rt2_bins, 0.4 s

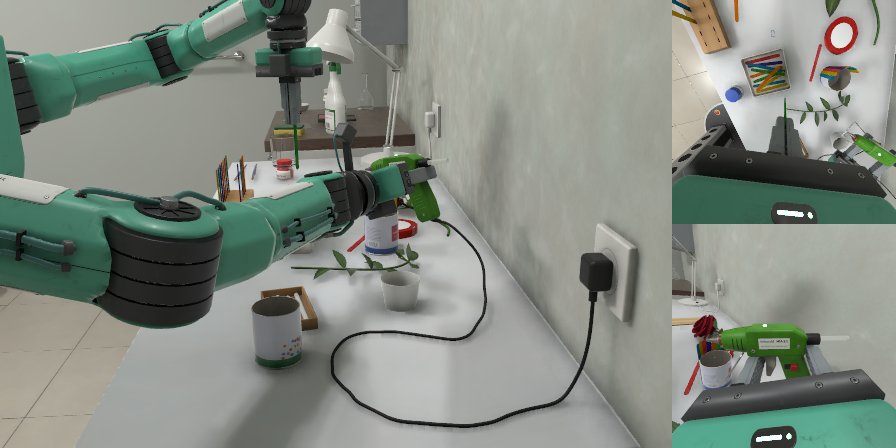R 734 241 180, 68 73 -3, 69 -62 37, 55. L 530 389 263, 0 1 -100, 93 -37 0, 1. Base. Camera 636 -801 438, -3 95 -30, 100 2 -4

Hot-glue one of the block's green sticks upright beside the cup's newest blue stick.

0 128 128 128 128 128 128 127 186 79 132 126 128 102 254 128 128 128
